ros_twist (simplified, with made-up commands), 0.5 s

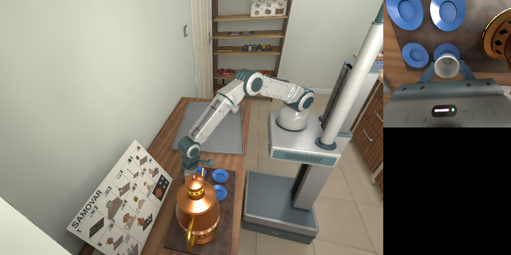R 509 459 91, 0 0 -100, -17 99 0, 58. Camera 304 965 827, 27 -75 -61, -96 -28 -8

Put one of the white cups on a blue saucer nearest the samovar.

twist: {linear: {x: -0.001, y: -0.003, z: -0.059}, angular: {x: 0.00, y: 0.00, z: 0.00}}
gripper: {position: 0.048}
